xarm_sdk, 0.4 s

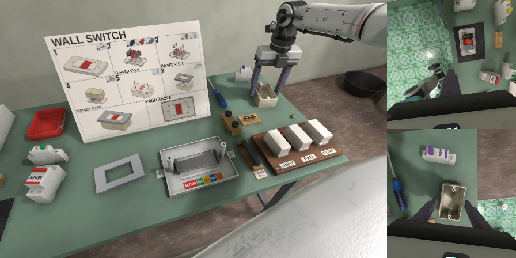R 512 -548 35, 0 0 -100, -44 -90 0, 85. L 339 310 147, 0 0 -100, 98 -22 0, 0. Base. Head -29 48. Camera 139 -38 456, 59 -32 -74, -48 -88 0
right.set_servo_cartesian([512.0, -548.1, 34.5, 180.0, -0.1, -26.1])
right.set_gripper_position(566)
left.set_servo_cartesian([339.4, 309.7, 147.1, 180.0, 0.2, 77.4])
left.set_gripper_position(0)
base.move(0.0, 0.0, 0.0)
head.move(-28.6, 48.0)

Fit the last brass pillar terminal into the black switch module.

right.set_servo_cartesian([512.4, -547.7, 31.4, 180.0, -0.3, -26.1])
right.set_gripper_position(400)
left.set_servo_cartesian([339.3, 309.8, 147.0, 180.0, 0.2, 77.4])
head.move(-28.5, 48.0)
